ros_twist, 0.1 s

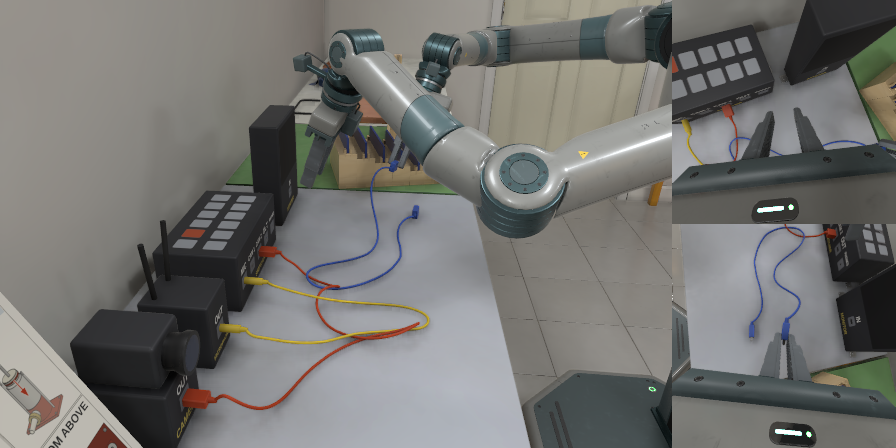R 634 -122 114, 33 41 -85, 94 -26 23, 11. L 789 85 158, 34 -28 -90, -23 -95 20, 36. Base. Camera 617 1048 533, 12 -89 -44, -99 -13 0

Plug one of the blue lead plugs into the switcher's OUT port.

right_twist: {linear: {x: 0.094, y: 0.092, z: 0.080}, angular: {x: 0.09, y: -0.45, z: 0.54}}
right_gripper: {position: 0.000}
left_twist: {linear: {x: -0.034, y: 0.007, z: 0.100}, angular: {x: -0.44, y: 0.19, z: -0.52}}
left_gripper: {position: 0.036}
cmd_vel: {linear: {x: 0.000, y: 0.000}, angular: {z: 0.00}}
